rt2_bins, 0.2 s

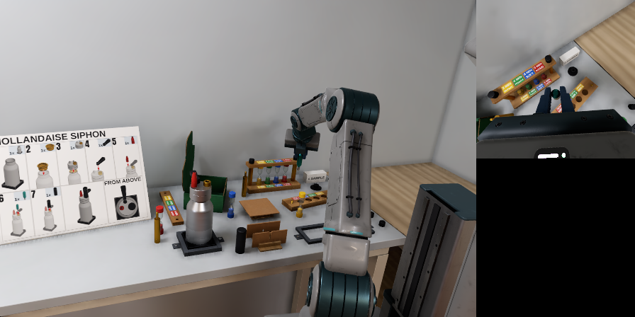R -82 -680 176, -23 -57 -78, -93 37 0, 17. Base. Camera 406 579 689, -19 -91 -38, -98 18 7

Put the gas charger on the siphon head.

0 158 150 138 129 128 136 221 128 128 128
